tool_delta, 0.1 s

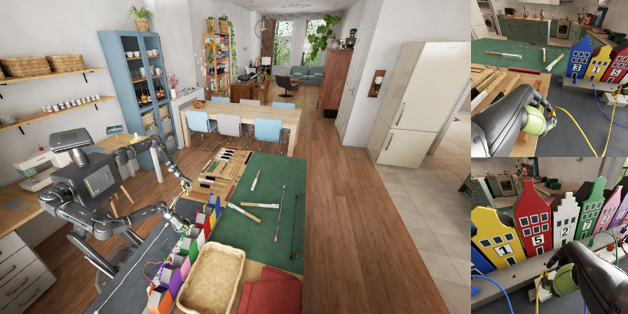R -309 1012 862, 51 80 32, 52 1 -85, 11, tips 15 28 124, 15 64 125, 7 44 73, -10 40 66, -21 39 59. L -383 977 1156, 7 77 -63, -99 -1 -12, 0, tips 15 -37 123, 16 -60 125, 7 -45 63, -10 -43 56, -22 -42 51. Base. Camera 1077, -1 51 86, 100 2 0

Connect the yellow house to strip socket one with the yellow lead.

R498500498500500500499t500501500i500500500m500500501r500500500l500500500 L500500500500500500499t501491497i502510496m500500500r500500500l500500500 B500500500
